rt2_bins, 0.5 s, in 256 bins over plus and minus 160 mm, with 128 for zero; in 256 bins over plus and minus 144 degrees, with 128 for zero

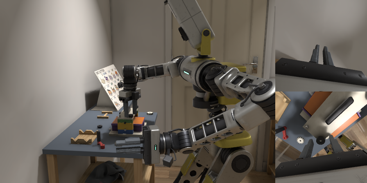R 351 -146 118, 0 0 -100, -73 -68 0, 50. L 429 369 169, 100 0 0, 0 0 100, 13. Base. Camera 457 1155 511, -11 -97 -21, -99 11 -2

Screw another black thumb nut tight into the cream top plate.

0 167 94 146 128 128 155 138 128 128 128 128 128 128 225 128 128 128
